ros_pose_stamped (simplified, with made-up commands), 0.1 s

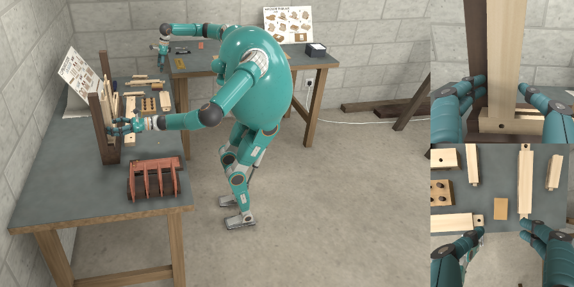R 427 -437 907, 19 -3 -98, -1 -100 2, 60, tips 0 -39 145, 12 37 146, -12 38 146. L 686 251 925, 100 2 4, 2 -100 -1, 55, tips 0 37 145, 12 -36 147, -12 -36 147. Base. Camera 484 1562 1703, -16 -80 -57, -98 19 1
right_pose: {position: {x: 0.4265, y: -0.4373, z: 0.9071}, orientation: {x: 0.995, y: -0.002, z: 0.096, w: 0.012}}
right_gripper: {position: 0.0597}
right_thumb: {thumb_x: 0.0000, thumb_y: -0.0392, thumb_z: 0.1451}
right_index: {index_x: 0.0115, index_y: 0.0375, index_z: 0.1462}
right_middle: {middle_x: -0.0115, middle_y: 0.0379, middle_z: 0.1465}
left_pose: {position: {x: 0.6861, y: 0.2512, z: 0.9247}, orientation: {x: -0.694, y: -0.002, z: -0.720, w: 0.009}}
left_gripper: {position: 0.0552}
left_thumb: {thumb_x: 0.0000, thumb_y: 0.0366, thumb_z: 0.1448}
left_index: {index_x: 0.0115, index_y: -0.0358, index_z: 0.1468}
left_middle: {middle_x: -0.0115, middle_y: -0.0356, middle_z: 0.1465}
base: {forward: 0.0000, left: 0.0000, turn_left: 0.000}

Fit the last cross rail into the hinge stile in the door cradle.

right_pose: {position: {x: 0.4262, y: -0.4372, z: 0.9070}, orientation: {x: 0.995, y: -0.002, z: 0.096, w: 0.013}}
right_gripper: {position: 0.0598}
right_thumb: {thumb_x: 0.0000, thumb_y: -0.0395, thumb_z: 0.1451}
right_index: {index_x: 0.0115, index_y: 0.0378, index_z: 0.1462}
right_middle: {middle_x: -0.0115, middle_y: 0.0382, middle_z: 0.1465}
left_pose: {position: {x: 0.6860, y: 0.2511, z: 0.9251}, orientation: {x: -0.693, y: -0.001, z: -0.721, w: 0.009}}
left_gripper: {position: 0.0559}
left_thumb: {thumb_x: 0.0000, thumb_y: 0.0374, thumb_z: 0.1458}
left_index: {index_x: 0.0115, index_y: -0.0366, index_z: 0.1468}
left_middle: {middle_x: -0.0115, middle_y: -0.0363, middle_z: 0.1465}
